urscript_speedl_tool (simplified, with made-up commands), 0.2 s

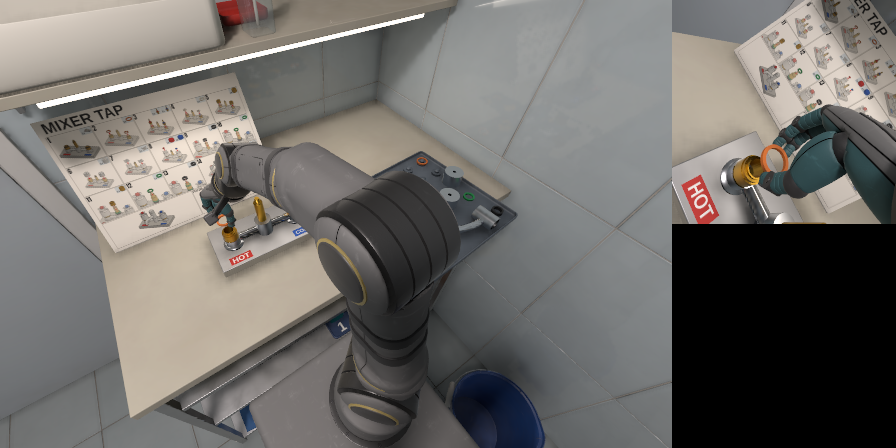R -237 483 423, 0 100 0, -80 0 59, 27, tips 13 19 105, 20 59 105, 5 58 105. Base. Head -34 50. Camera 592, 0 76 64, 100 0 0

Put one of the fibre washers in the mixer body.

speedl(in_tool([0.002, -0.001, 0.004, 0.00, 0.00, 0.00]), a=5)
rq_move(216)
set_thumb([0.000, 0.000, 0.000])
set_index([0.000, 0.000, 0.000])
set_middle([0.000, 0.000, 0.000])
set_base([0.000, 0.000, 0.00])
set_head([0.00, 0.00])
